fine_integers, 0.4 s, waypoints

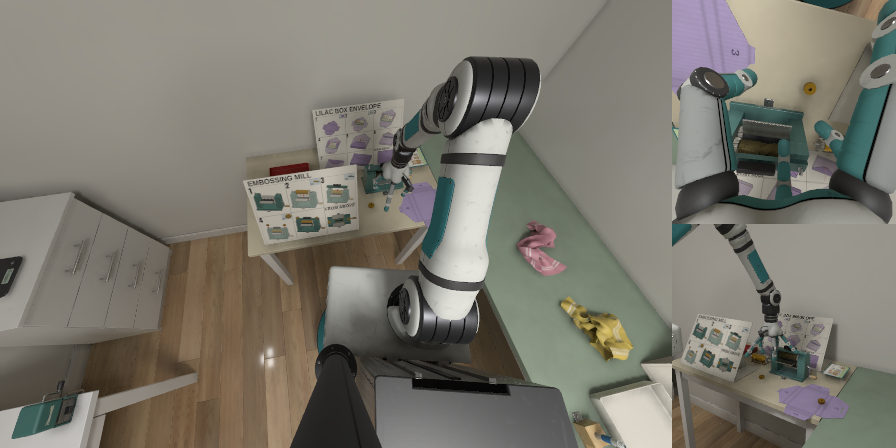R 571 -4 147, 0 -1 -100, 49 87 -1, 93, tips 0 -60 147, 113 -37 128, 30 42 147, -31 42 147, -110 -36 132. Base. Camera 5 191 921, 44 3 -90, 6 -100 0
57090,-375,14685,-7994,-30351,129,9267,0,-5991,14693,11295,-3701,12849,2991,4154,14684,-3061,4192,14707,-10973,-3579,13202,0,0,0

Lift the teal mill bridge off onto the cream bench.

58981,-433,15864,-10324,-29606,52,5997,0,-4443,14694,11285,-3706,12858,1883,2579,14689,-1958,2665,14713,-11257,-3662,12901,0,0,0
